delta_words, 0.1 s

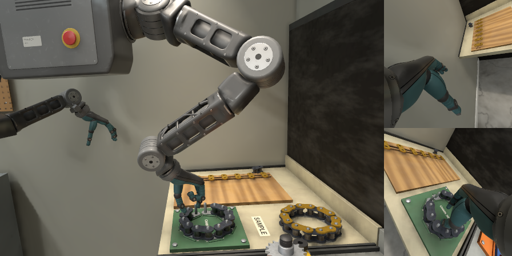R -22 377 736, 5 100 0, 87 -5 50, 19, tips 15 23 124, 15 70 125, 6 43 74, -10 40 66. L -410 247 1131, 1 100 -1, -80 0 -61, 96, tips 15 12 123, 21 -106 124, 4 -106 125, -13 -107 122. Base. Camera 456, -1 18 98, 100 5 0

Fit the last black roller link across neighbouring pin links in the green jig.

R right 33 up 1 away 48 tipnear 2 ccw 9 tipright 1 open 1t500499500i500500500m500500500r500500500 L away 1t500500500i500500500m500500500r500500500 B500500500
